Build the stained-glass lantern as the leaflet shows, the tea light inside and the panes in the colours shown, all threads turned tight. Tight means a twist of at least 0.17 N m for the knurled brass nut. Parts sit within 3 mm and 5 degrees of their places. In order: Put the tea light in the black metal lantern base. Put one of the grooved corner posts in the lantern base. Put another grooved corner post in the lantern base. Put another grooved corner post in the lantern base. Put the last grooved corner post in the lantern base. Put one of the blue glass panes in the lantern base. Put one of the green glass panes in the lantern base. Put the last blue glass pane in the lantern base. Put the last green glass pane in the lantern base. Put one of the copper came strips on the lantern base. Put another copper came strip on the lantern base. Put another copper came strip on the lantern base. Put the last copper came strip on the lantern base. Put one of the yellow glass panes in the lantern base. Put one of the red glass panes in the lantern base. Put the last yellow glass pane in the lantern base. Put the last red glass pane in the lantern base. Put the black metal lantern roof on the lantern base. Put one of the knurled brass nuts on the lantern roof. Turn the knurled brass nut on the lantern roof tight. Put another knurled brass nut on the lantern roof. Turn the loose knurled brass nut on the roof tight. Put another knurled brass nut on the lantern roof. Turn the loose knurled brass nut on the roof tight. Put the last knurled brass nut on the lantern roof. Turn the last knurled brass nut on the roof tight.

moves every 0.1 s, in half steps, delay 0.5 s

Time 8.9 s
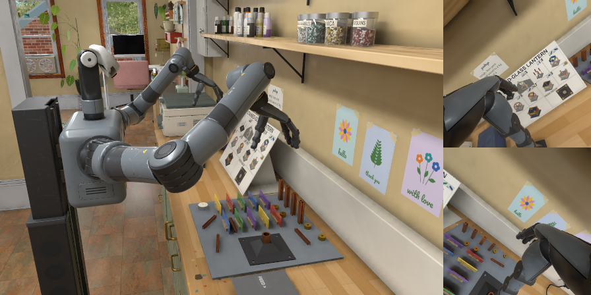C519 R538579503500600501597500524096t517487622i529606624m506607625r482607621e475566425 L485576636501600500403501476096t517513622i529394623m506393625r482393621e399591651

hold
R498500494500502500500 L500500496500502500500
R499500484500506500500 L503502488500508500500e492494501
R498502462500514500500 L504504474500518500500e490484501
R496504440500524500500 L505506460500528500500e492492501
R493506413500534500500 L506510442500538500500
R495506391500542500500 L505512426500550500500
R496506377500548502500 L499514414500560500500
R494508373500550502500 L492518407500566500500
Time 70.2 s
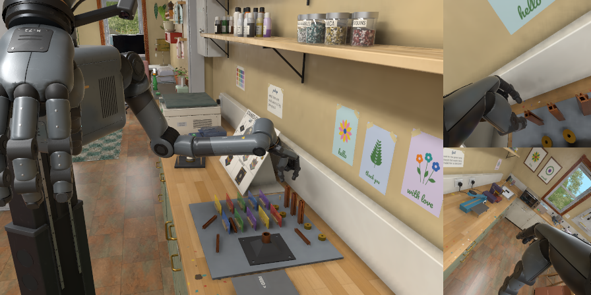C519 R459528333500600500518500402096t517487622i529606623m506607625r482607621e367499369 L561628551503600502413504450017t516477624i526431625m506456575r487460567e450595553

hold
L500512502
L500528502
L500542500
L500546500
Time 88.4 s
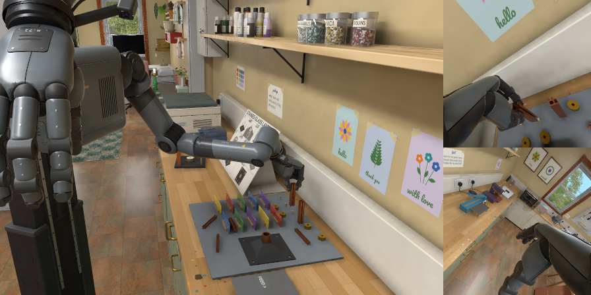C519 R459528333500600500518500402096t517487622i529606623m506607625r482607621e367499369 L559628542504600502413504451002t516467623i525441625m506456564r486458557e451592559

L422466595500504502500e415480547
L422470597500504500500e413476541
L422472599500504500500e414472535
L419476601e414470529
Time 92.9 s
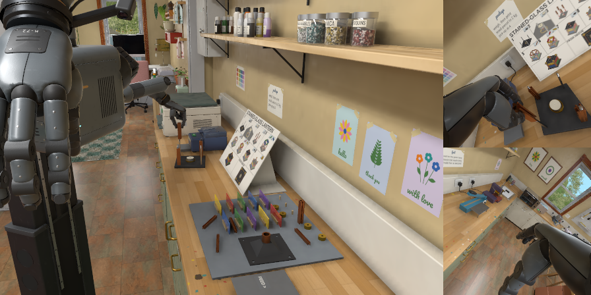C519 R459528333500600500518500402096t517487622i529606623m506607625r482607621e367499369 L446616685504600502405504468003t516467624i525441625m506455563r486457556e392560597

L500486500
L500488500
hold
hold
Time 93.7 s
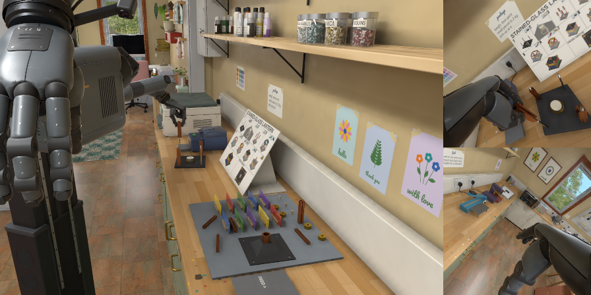C519 R459528333500600500518500402096t517487622i529606623m506607625r482607621e367499369 L446614686503600502405504468003t516467624i525441625m506455563r486457556e391560597

hold
hold
hold
L500498498
hold
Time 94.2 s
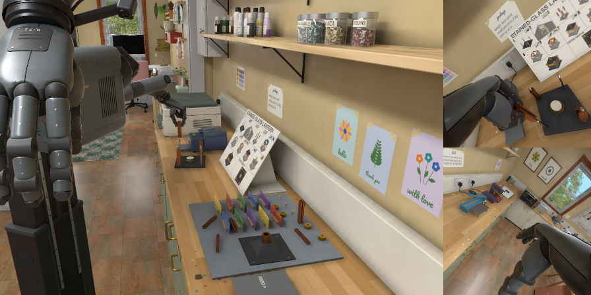C519 R459528333500600500518500402096t517487622i529606623m506607625r482607621e367499369 L446614686503600502405504468003t516467624i525441625m506455563r486457556e391560597

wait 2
L500504500500496500500
L500508500498492500500
L500510498498492500500
L500508498
L500508500
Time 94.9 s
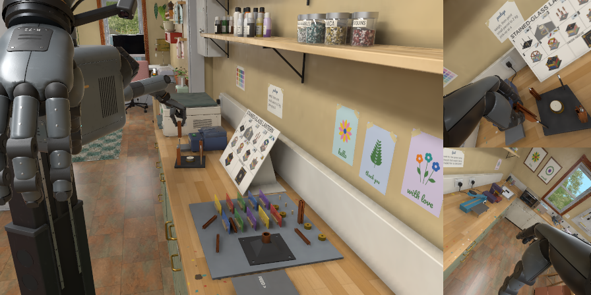C519 R459528333500600500518500402096t517487622i529606623m506607625r482607621e367499369 L446614685503600502405504468003t516467624i525441625m506455563r486457556e391560597

L500508500
L500506500
hold
hold
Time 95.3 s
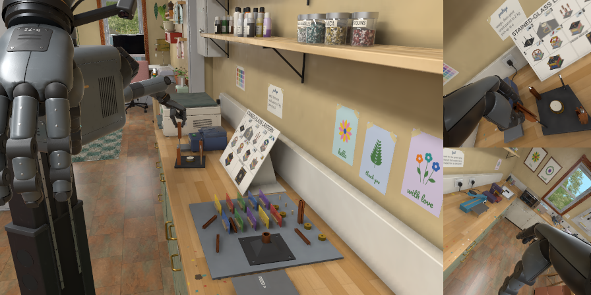C519 R459528333500600500518500402096t517487622i529606623m506607625r482607621e367499369 L446616685503600501407503464003t516467624i525441625m506455563r486457556e390561596

hold
L500506500
L500514500
L500522500
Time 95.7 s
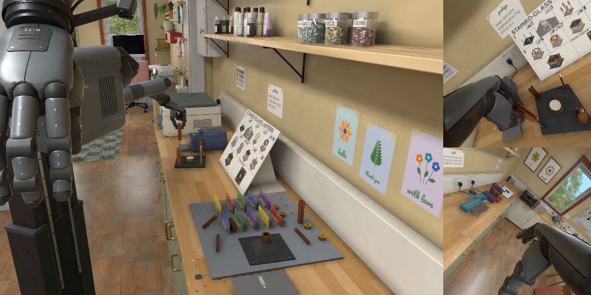C519 R459528333500600500518500402096t517487622i529606623m506607625r482607621e367499369 L446618685503600501407503464003t516467624i525441625m506455563r486457556e391561596

L500530500
L500544500
L500556500
L500562500
L500562500
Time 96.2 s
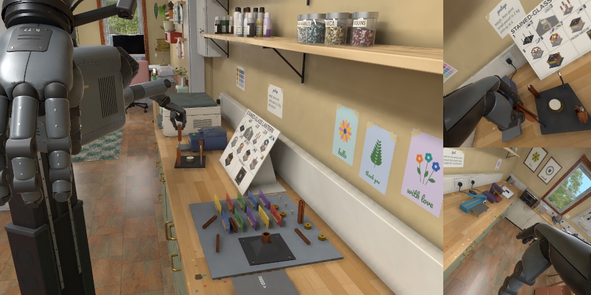C519 R459528333500600500518500402096t517487622i529606623m506607625r482607621e367499369 L447620685503600501407504464003t516467624i525441625m506455563r486457556e392562596

L500548500
L500530500
L498518500t505484495
L500514500
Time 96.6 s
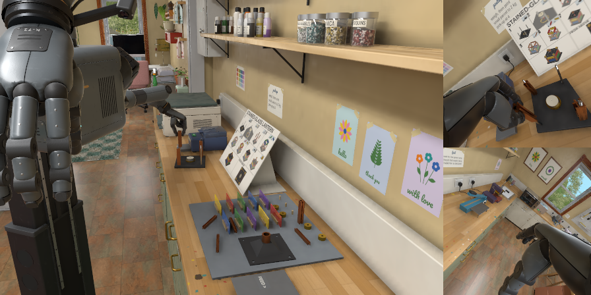C519 R459528333500600500518500402096t517487622i529606623m506607625r482607621e367499369 L446630685503600501407504464003t516467624i525441625m506455563r486457556e397565596

hold
hold
hold
L500500500t503488496i499513495
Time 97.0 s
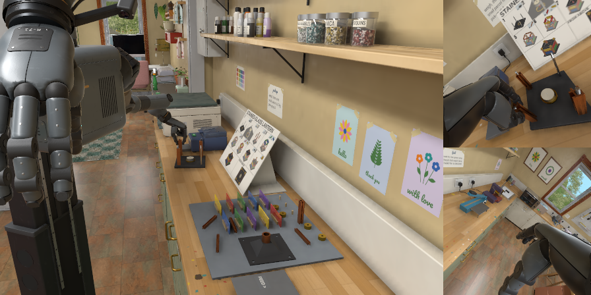C519 R459528333500600500518500402096t517487622i529606623m506607625r482607621e367499369 L446640685503600501407503464003t516468624i525441625m506455563r486457556e401567597

Lt501496499i499504499
Lt500501500i500499500
Lt500501500
Lt500501500i500498500
Lt500502500i500498500
Lt501505500i501494500m500500502r500501502
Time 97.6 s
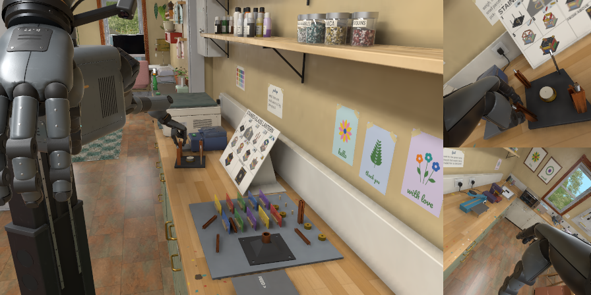C519 R459528333500600500518500402096t517487622i529606623m506607625r482607621e367499369 L447641685503600501407503464005t517469624i525440625m506455563r486457556e402567597

Lt501507500i501493500m500500506r500501505
Lt500504500m500502507r500501505
Lm500501507r500501505
Lm500500506r500501505
Lr500501504
Lr500501503
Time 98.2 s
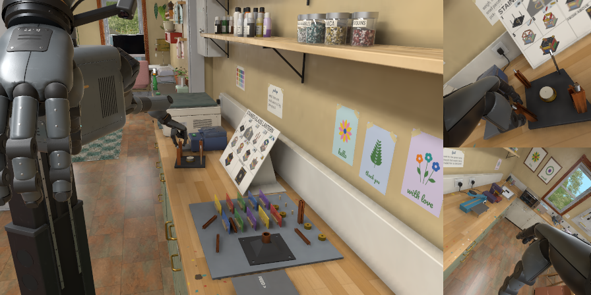C519 R459528333500600500518500402096t517487622i529606623m506607625r482607621e367499369 L447641685503600501407503464014t517475624i525433625m506456567r487458560e402567597

Lm500500501
hold
hold
L498488500
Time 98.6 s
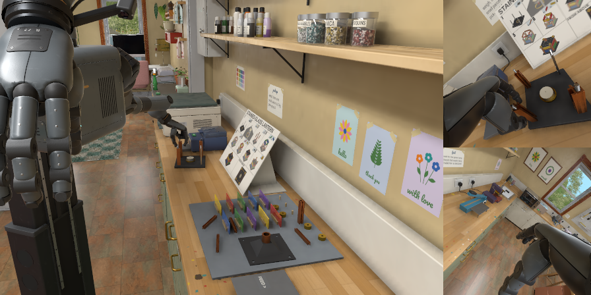C519 R459528333500600500518500402096t517487622i529606623m506607625r482607621e367499369 L447641685503600501407503464015t517476624i525432625m506456574r487459565e402567597

L500470500
L500446498
L507428490500502500500t500501500
L522434467500510500500
L542452443500518500500
L559470418498524500500e461504478
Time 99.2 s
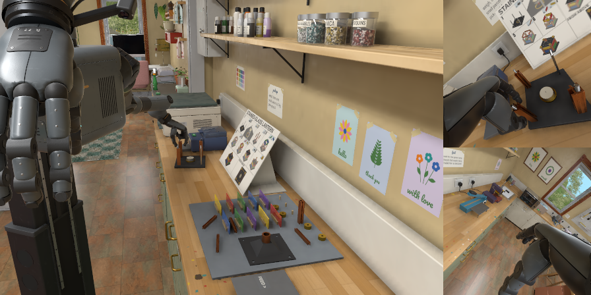C519 R459528333500600500518500402096t517487622i529606623m506607625r482607621e367499369 L447639685503600501407503464015t517476624i525432625m506456575r487460566e400567597

L572480402498526500500
L579486395498528500500
L581486393498528500500
L579488393498528500500
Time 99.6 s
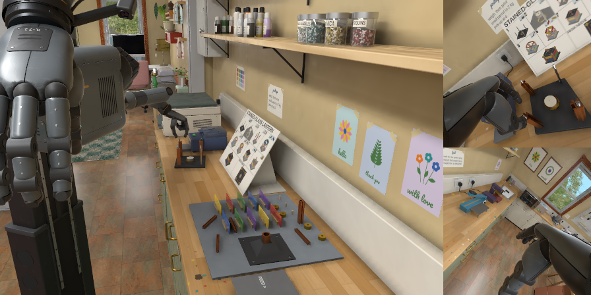C519 R458528333500600500518500402096t517487622i529606623m506607625r482607621e367499369 L451625679503600502405503470016t517477624i525432625m506456575r487460566e391566594

L579490393498528500500
L579492393498526500500
L579494395500524500500
L579494395500524500500
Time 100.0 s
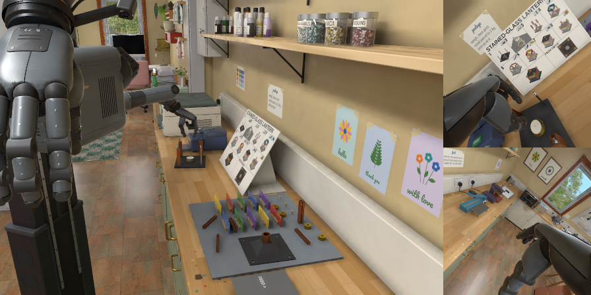C519 R459528333500600500518500402096t517487622i529606623m506607625r482607621e367499369 L465621660503600501401503487016t517477624i525432625m506456575r487460566e386567589

L579494395498526500500
L579496395498524500500
L579500395498524500500
L579500397498524500500
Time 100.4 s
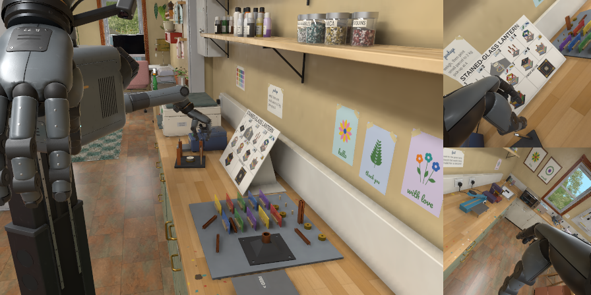C519 R459528333500600500518500402096t517487622i529606623m506607625r482607621e367499369 L482619637503600500400503507016t517477624i525432625m506456575r487460566e387570588

L579500397500524500500
L579502395500524500500
L579504395500524498500
L579504395498524498500
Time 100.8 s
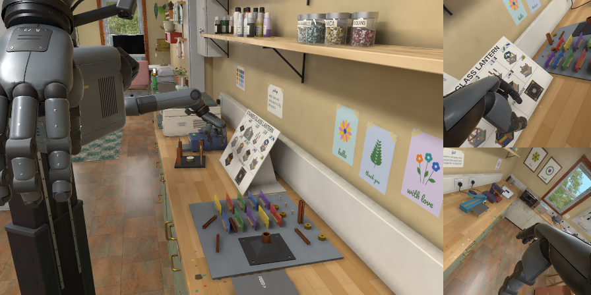C519 R459528333500600500518500402096t517487622i529606623m506607625r482607621e367499369 L501618612502600499404502527016t517477624i525432625m506456575r487460566e394573590

L579506395498524500500
L577508397500524500500
L579508397500524498500
L579510397500524498500
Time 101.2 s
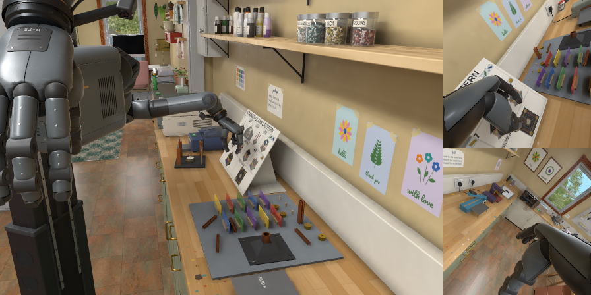C519 R459528333500600500518500402096t517487622i529606623m506607625r482607621e367499369 L516618592502600499409502542016t517477624i525432625m506456575r487460566e408576592

L579512397498524498500
L579514397498524500500
L579516397498526500500
L577518397498528498500
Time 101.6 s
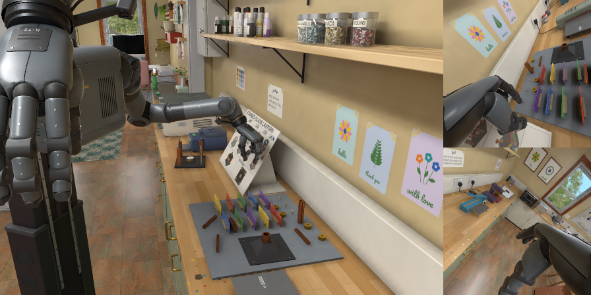C519 R459528333500600500518500402096t517487622i529606623m506607625r482607621e367499369 L533619569502600499418502557016t517477624i525432625m506456575r487460566e428578591

L574522401498526498500
L566520412498524498500
L555518427500520498500
L535514450500514498500
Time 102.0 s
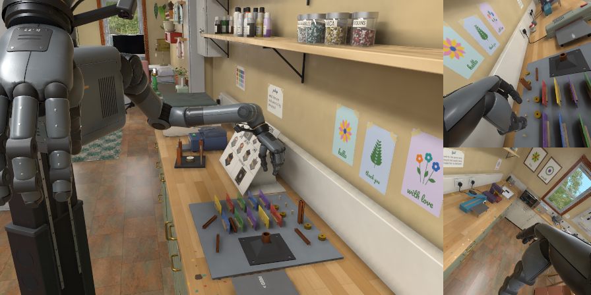C519 R459528333500600500518500402096t517487622i529606623m506607625r482607621e367499369 L552623544501600498432502573016t517477624i525432625m506456575r487460566e450579583

L520508469498510498500
L509502487
hold
hold
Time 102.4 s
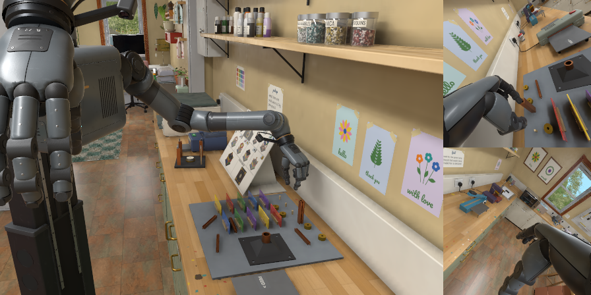C519 R459528333500600500518500402096t517487622i529606623m506607625r482607621e367499369 L565626526501600497445503584016t517477624i525432625m506456575r487460566e468577569

hold
hold
hold
hold
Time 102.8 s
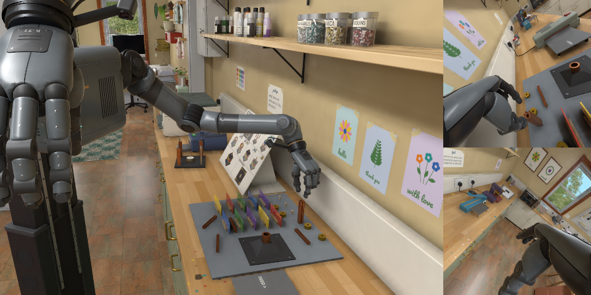C519 R459528333500600500518500402096t517487622i529606623m506607625r482607621e367499369 L569628520501600497450503587016t517477624i525432625m506456575r487460566e472576564

hold
hold
hold
L500502502
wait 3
L498514500
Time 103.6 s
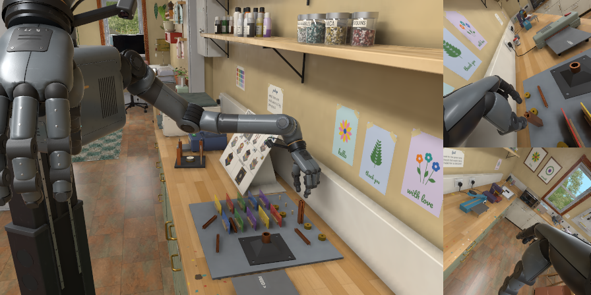C519 R459528333500600500518500402096t517487622i529606623m506607625r482607621e367499369 L569628521502600497450504587016t517477624i525431625m506456575r487460566e472576565

L498530502
L498542502
L500548502
L498544500
L500534500
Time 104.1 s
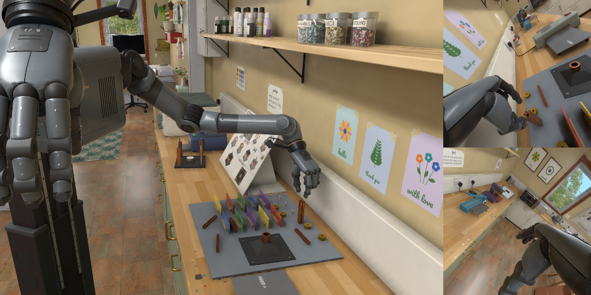C519 R459528333500600500518500402096t517487622i529606623m506607625r482607621e367499369 L569628521502600497450504587016t517477624i525431625m506456575r487460566e472576564

L500518500
hold
hold
hold
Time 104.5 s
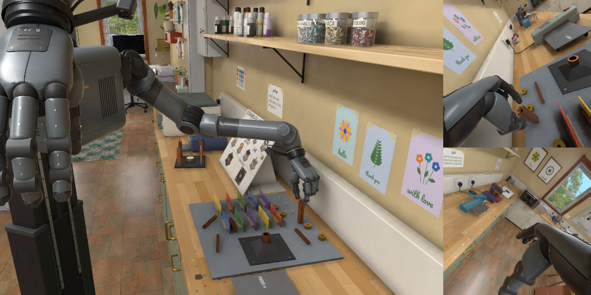C519 R459528333500600500518500402096t517487622i529606623m506607625r482607621e367499369 L568638521501600497450504587016t517477624i525432625m506456575r487460566e472577562

hold
Lt500494500i499507500
hold
Lt500494500i499507500
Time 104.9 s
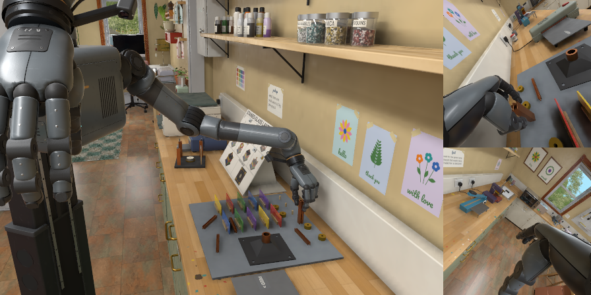C519 R459528333500600500518500402096t517487622i529606623m506607625r482607621e367499369 L568641521502600497450504587016t517477624i525432625m506456575r487460566e472578561

Lt500495500i499508500
Lt500495500i499507499
Lt500499500i500504499
Lt501493498i499508497m500500499
Lt502487496i499513495m500500497r500500497
Lt502483494i498517493
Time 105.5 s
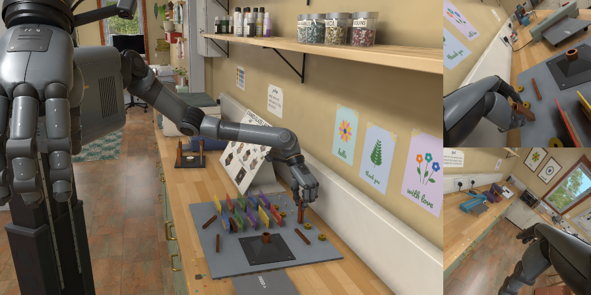C519 R459528333500600500518500402096t517487622i529606623m506607625r482607621e367499369 L568641521502600497450504587007t517471624i525439626m506456575r487460566e472578561

Lm500500497r500500497
Lt503484495i499518493m500500497r500500497
Lm500500497r500500497
Lm500500497r500500497
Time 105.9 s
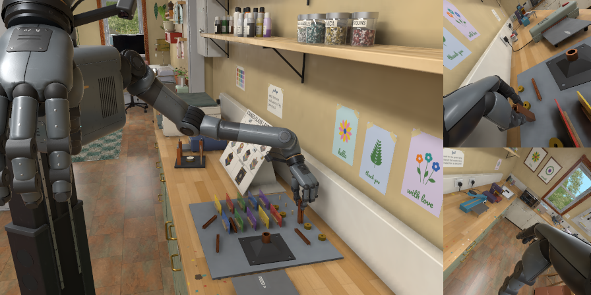C519 R459528333500600500518500402096t517487622i529606623m506607625r482607621e367499369 L568641521502600497450504587004t516469624i524442625m506456574r487460566e472578561

hold
Lm500500497r500499497
L500492502
L500480502t505484495m500500497
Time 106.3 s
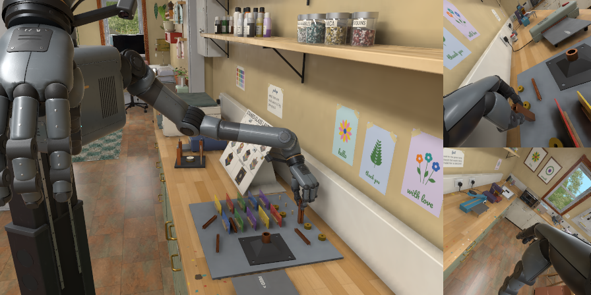C519 R459528333500600500518500402096t517487622i529606623m506607625r482607621e367499369 L568641521502600497450504587002t515468623i524442625m506456570r487460562e472578561

L498464504500498500500r500499499
L494450508500494500500
L483446521502484500500m500499499r500499499
L472448538502470502500
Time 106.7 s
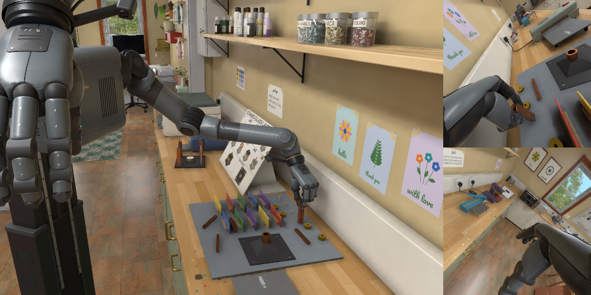C519 R459528333500600500518500402096t517487622i529606623m506607625r482607621e367499369 L568641521501600497450504587003t515468623i524442625m506456566r487459558e472578561

L456452559500456502500e426520553
L443450577500446502500e408522556
L434450590500438502500e402520554
L432452596500436502500e403516544
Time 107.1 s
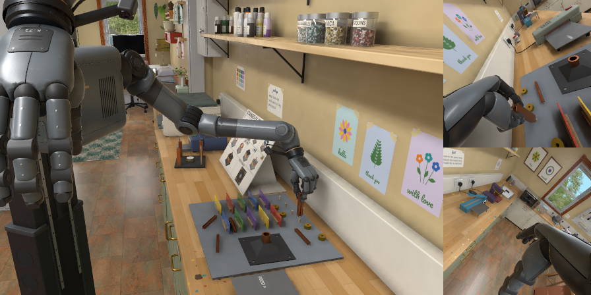C519 R459528333500600500518500402096t517487622i529606623m506607625r482607621e367499369 L567631523502600497445503584003t515468623i524442625m506456564r487458557e469578566

L430456600502436502500e404512530
L427462602502438504500e409510520
L427468604502438504500
L427472604502438502500
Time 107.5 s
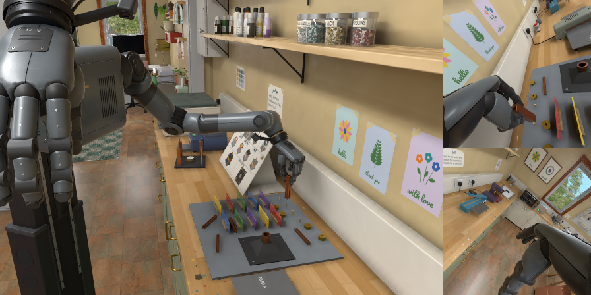C519 R459528333500600500518500402096t517487622i529606623m506607625r482607621e367499369 L556621539502600498418503557003t515468623i524442625m506455564r486458557e451582578

L427476606502438502500
L427482606502440502500
L425486607502440502500
L425488607502440502500
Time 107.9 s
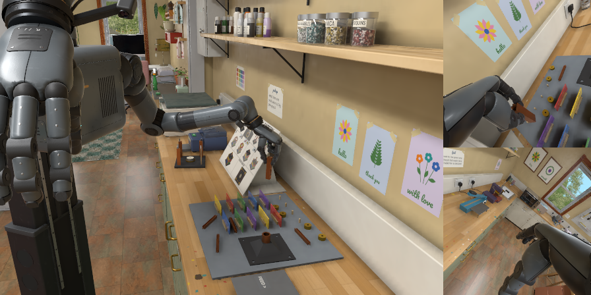C519 R459528333500600500518500402096t517487622i529606623m506607625r482607621e367499369 L541612561501600499401502514003t515468623i524442625m506455564r486458557e430585584

L425492607502438504500
L425496607502438502500
L425500607502438502500
L425502609502438502500t506484495r500499500
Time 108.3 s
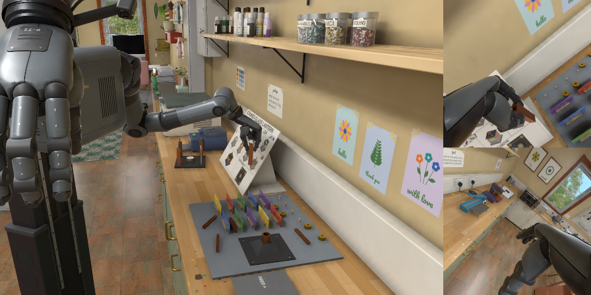C519 R459528333500600500518500402096t517487622i529606623m506607625r482607621e367499369 L525607584502600500405502469003t515468623i524442625m506455564r486458557e415586582

L425506609502438502500
L425510607502436502500e492502494
L425514607502434502500
L425516609502432502500
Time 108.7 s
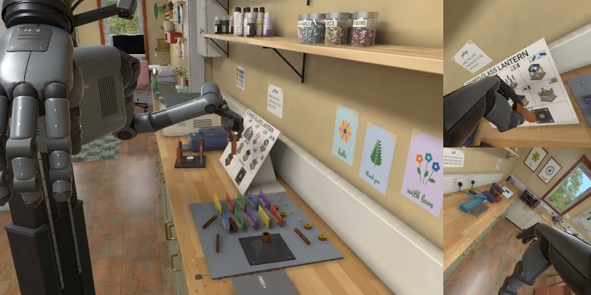C519 R459528333500600500518500402096t517487622i529606623m506607625r482607621e367499369 L509606607501600501428501430003t515468623i524442625m506455564r486458557e406587578

L429518604502434500500
L434520596502436500500
L443520581502442500500e527498512
L454520565502452502500
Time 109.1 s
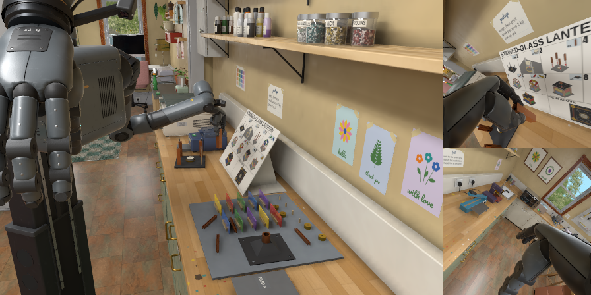C519 R459528333500600500518500402096t517487622i529606623m506607625r482607621e367499369 L491607633500600502474502404003t517469623i524442625m506455564r486457557e404588577

L467516546502464502500
L478510529502478500500
L489506513500488500500
hold
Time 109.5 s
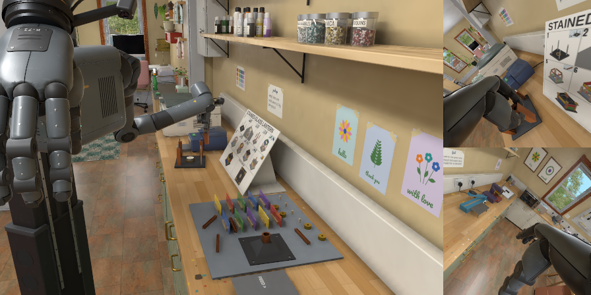C519 R459528333500600500518500402096t517487622i529606623m506607625r482607621e367499369 L478611652500600503518503402003t517469623i524442625m506455564r486457557e409588578

hold
hold
hold
hold
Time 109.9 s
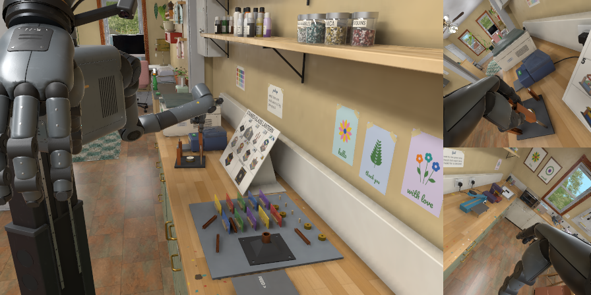C519 R459528333500600500518500402096t517487622i529606623m506607625r482607621e367498369 L474613658500600503532503405003t517469623i524442625m506455564r486457557e412588579

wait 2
L498506502500502502500
L498512504500502504500
L498514502
L500512500
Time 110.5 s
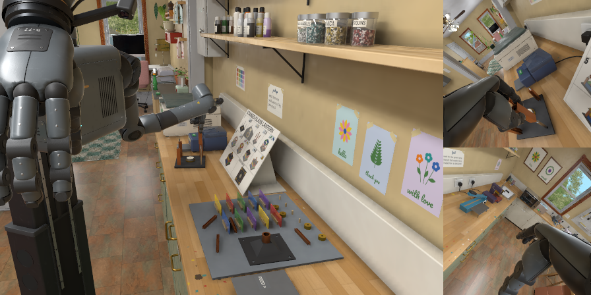C519 R459528333500600500518500402096t517487622i529606623m506607625r482607621e367498369 L474613658499600503533503406003t517469623i524442625m506455564r486457557e413588579

L500510500t503484495
L500508500
hold
hold
hold
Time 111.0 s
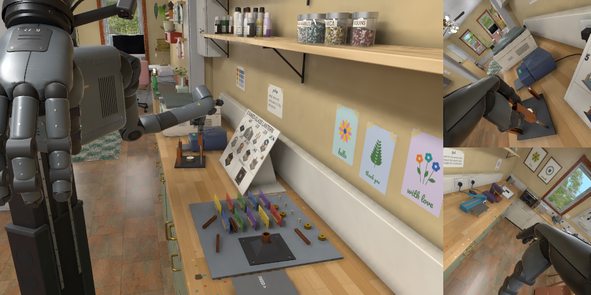C519 R459528333500600500518500402096t517487622i529606623m506607625r482607621e367498369 L474616658497600503532504405003t517469623i524442625m506455564r486457557e412588579

L500508500
L500516500
L500522500
L498528500
